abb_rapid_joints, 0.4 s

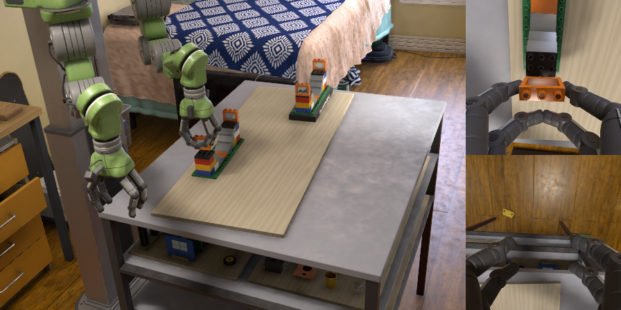R joints 45 5 93 17 116 153 -113, 414 -529 179, 0 0 -100, -100 -8 0, 66, tips 18 -41 147, 18 41 147, -18 40 147, -18 -40 147. L joints -45 -6 92 25 58 -145 -71, 403 -122 133, 0 0 -100, 99 11 0, 40, tips 18 27 146, 18 -30 146, -18 -5 139, -18 5 139. Torso joints 761. Base. Camera 1193 -1435 923, -41 78 -48, 90 43 -7
T_ROB_R: MoveAbsJ [44.7,5.0,93.0,16.5,116.1,152.5,-113.4], vmax, fine, tool0;
T_ROB_R: g_MoveTo 66.0;
T_ROB_R: Set_thumb [17.9,-41.3,146.9];
T_ROB_R: Set_index [18.4,40.6,146.5];
T_ROB_R: Set_middle [-18.4,40.3,146.7];
T_ROB_R: Set_ring [-18.4,-40.3,146.9];
T_ROB_L: MoveAbsJ [-44.6,-5.5,92.1,25.0,57.5,-144.7,-71.3], vmax, fine, tool0;
T_ROB_L: g_MoveTo 40.2;
T_ROB_L: Set_thumb [18.2,26.5,145.9];
T_ROB_L: Set_index [18.4,-29.7,146.3];
T_ROB_L: Set_middle [-18.4,-5.0,139.0];
T_ROB_L: Set_ring [-18.4,4.7,139.0];
Set_torso [761.3];
Set_base [0.0,0.0,0.0];

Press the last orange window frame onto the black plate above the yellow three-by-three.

T_ROB_R: g_MoveTo 65.8;
T_ROB_R: Set_thumb [17.9,-41.3,147.0];
T_ROB_R: Set_index [18.4,40.4,146.3];
T_ROB_R: Set_middle [-18.4,40.6,146.8];
T_ROB_R: Set_ring [-18.4,-40.5,146.9];
T_ROB_L: MoveAbsJ [-45.4,-5.7,91.0,25.5,57.4,-144.1,-72.7], vmax, fine, tool0;
T_ROB_L: g_MoveTo 25.6;
T_ROB_L: Set_thumb [18.3,-11.6,127.2];
T_ROB_L: Set_index [18.4,23.5,115.4];
T_ROB_L: Set_middle [-18.4,19.1,123.6];
T_ROB_L: Set_ring [-18.4,-19.0,122.6];
